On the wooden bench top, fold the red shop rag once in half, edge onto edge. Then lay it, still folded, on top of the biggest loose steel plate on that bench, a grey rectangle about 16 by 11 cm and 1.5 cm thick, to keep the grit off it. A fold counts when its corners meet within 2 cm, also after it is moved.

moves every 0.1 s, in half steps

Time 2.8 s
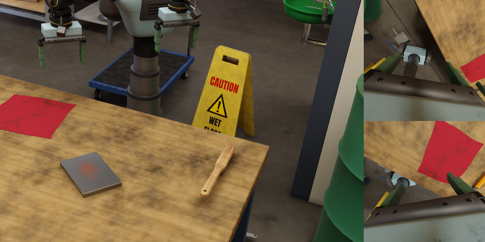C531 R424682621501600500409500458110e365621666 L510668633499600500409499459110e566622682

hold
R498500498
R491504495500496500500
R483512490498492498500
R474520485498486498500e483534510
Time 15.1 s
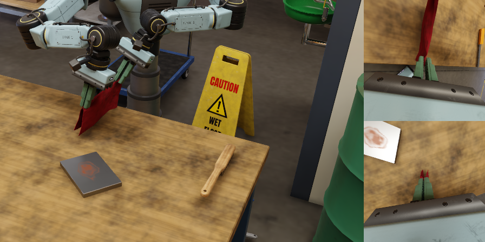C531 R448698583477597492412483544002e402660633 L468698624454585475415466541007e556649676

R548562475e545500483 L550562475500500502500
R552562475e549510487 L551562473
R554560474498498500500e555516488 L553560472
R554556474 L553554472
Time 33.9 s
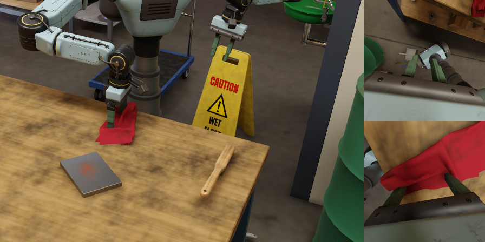C531 R468722610495600501476500403100e400662634 L548684657481598489407485533035e610635717

hold
hold
R498504500510498499497
R498498498520498496490
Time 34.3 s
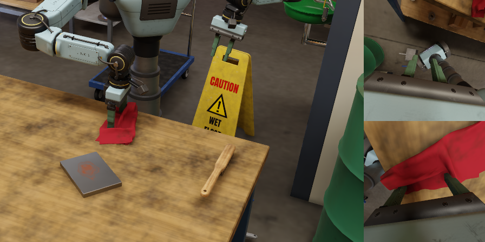C531 R468722610496600504476503403097e400662634 L548684657481598489407485533035e610635717

R497498492520500496490
R495502488512500499490
R495510488500500502490
R495514490488500503490
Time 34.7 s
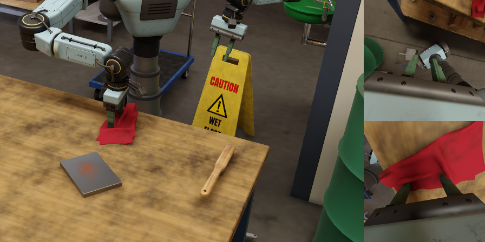C531 R467721607497600508476507403071e401662633 L548684657481598489407485533035e610635717

R497516494486500503500
R498516498488500503503
R498512500
R498510502
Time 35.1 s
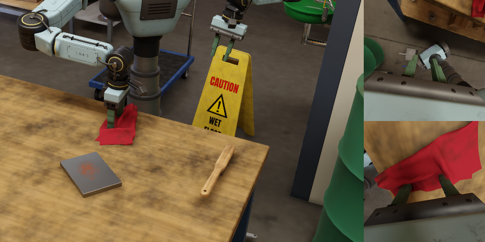C531 R467722606496600501476500403072e400662634 L548684657481598489407485533035e610635717

R499510506
R501510510
R502510516e498498500
R502510522
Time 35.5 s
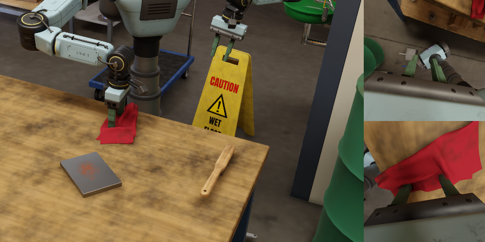C531 R467722608496600501476500403072e400662634 L548684657481598489407485533035e610635717

R502510524
R502510524
R502510520
R502510516
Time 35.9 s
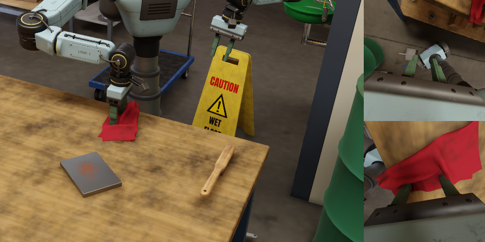C531 R468722612496600501476500403072e399662634 L548684657481598489407485533035e610635717

R501510510
hold
R498510504
hold
R498508502
R498498502
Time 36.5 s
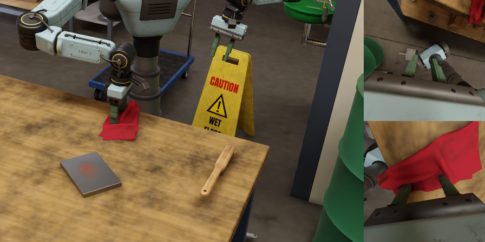C531 R468722613496600501476500403072e399662634 L548684657481598489407485533035e610635717

R498486504500500502490
R499472510500500500490
R498466520500500496467
R497474526
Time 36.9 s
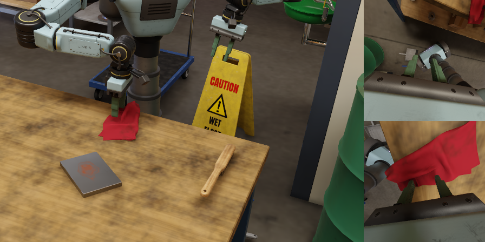C531 R468717616496600501476500403053e398660634 L548684657481598489407485533035e610635717

R497484526
R500494516
R501498506
hold
hold
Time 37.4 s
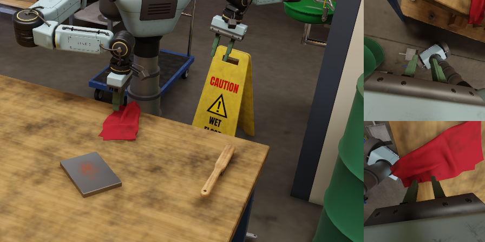C531 R468715619497600501476500403034e396659635 L548684657481598489407485533035e610635717

R501514512500500500496
R500528520500500500494
R500530516
R499524508
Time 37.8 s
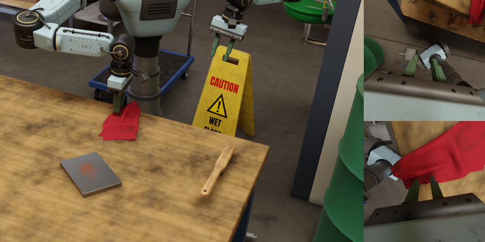C531 R468719622497600501476500403028e396661635 L548684657481598489407485533035e610635717

R498516504
R500508500500500500489
R500502496
R500500496500500500492
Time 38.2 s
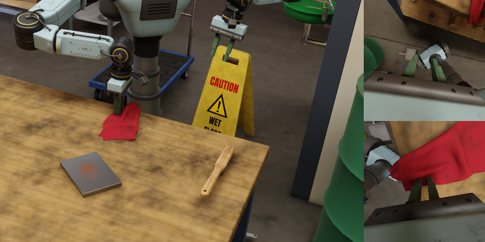C531 R468722622497600501476500403017e396662636 L548684657481598489407485533035e610635717

R499500494
R499500494
R500500496
hold
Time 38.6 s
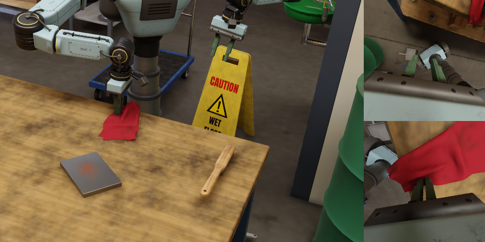C531 R468722621497600501476500403008e396662636 L548684657481598489407485533035e610635717

R500500500500500500495
hold
R498500498
hold
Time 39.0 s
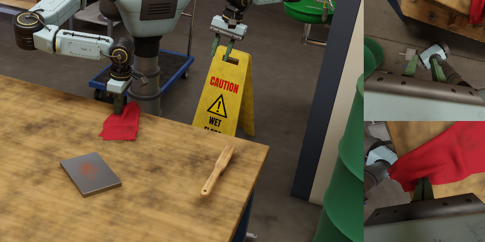C531 R467722621497600501476500403003e396662636 L548684657481598489407485533035e610635717

hold
R500498500500500500490
R500496500
R502490502
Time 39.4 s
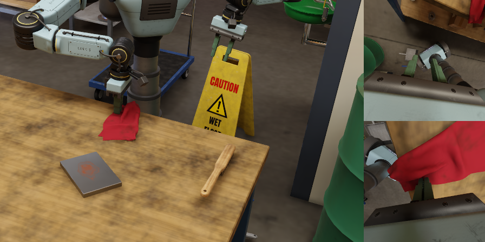C531 R467721621497600501476500403002e396662636 L548684657481598489407485533035e610635717

R502486504
R500490504
hold
R500500500
hold
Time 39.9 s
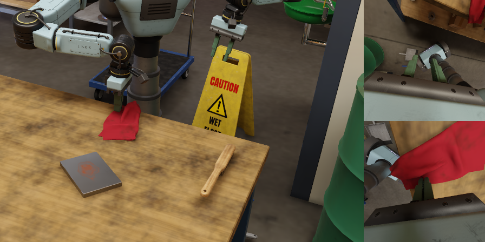C531 R467719622497600501476500403002e396661635 L548684657481598489407485533035e610635717

R500498502
R501494506
R501488512
R502486522
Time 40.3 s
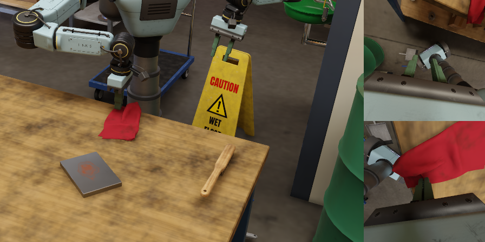C531 R468717623497600501476500403002e396661635 L548684657481598489407485533035e610635717

R503488528
R503496530
R503504528e500498500
R502510524e498500500
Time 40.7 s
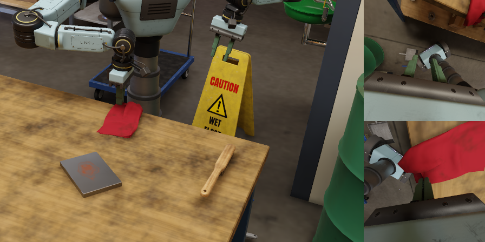C531 R468717630497600501476500403002e396661635 L548684657481598489407485533035e610635717

R502508520e500502500
R501506512
R500502504
hold
